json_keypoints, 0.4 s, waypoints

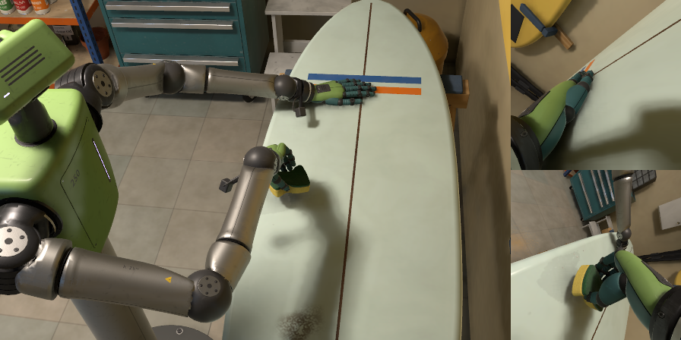R 477 219 953, 38 14 -92, -34 94 0, 34, tips 16 16 126, 21 66 126, 4 65 126, -13 64 122, -28 58 109. L 637 592 831, 44 11 -89, -87 -22 -45, 29, tips 49 -106 74, 27 -145 95, 4 -154 101, -18 -146 97, -39 -123 85. Camera 625 -768 2075, -14 66 -73, 99 10 -10
{"right": {"points": [431.5, 202.9, 1062.5, 486.1, 193.9, 952.7, 467.7, 244.9, 952.7], "thumb": [15.6, 16.4, 125.5], "index": [21.2, 66.1, 126.3], "middle": [3.9, 65.0, 126.3], "ring": [-12.6, 64.2, 122.4], "little": [-27.7, 58.4, 109.3]}, "left": {"points": [584.4, 578.6, 938.5, 615.5, 586.9, 820.4, 657.7, 597.6, 842.3], "thumb": [48.9, -105.7, 74.0], "index": [27.2, -144.7, 95.1], "middle": [4.3, -154.1, 101.3], "ring": [-17.8, -145.5, 96.9], "little": [-39.4, -123.0, 84.7]}}

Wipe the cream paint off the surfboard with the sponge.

{"right": {"points": [508.2, 136.3, 1062.9, 559.0, 127.6, 952.7, 550.1, 166.2, 952.7], "thumb": [15.6, 28.5, 124.0], "index": [20.8, 60.3, 124.9], "middle": [4.1, 60.9, 124.6], "ring": [-12.2, 61.5, 121.5]}, "left": {"points": [585.8, 577.7, 929.8, 613.3, 585.7, 811.0, 653.9, 596.2, 830.1], "thumb": [50.5, -104.8, 75.1], "index": [26.7, -143.5, 96.8], "middle": [4.3, -147.0, 107.8], "ring": [-17.6, -143.0, 100.1], "little": [-40.3, -122.8, 85.0]}}
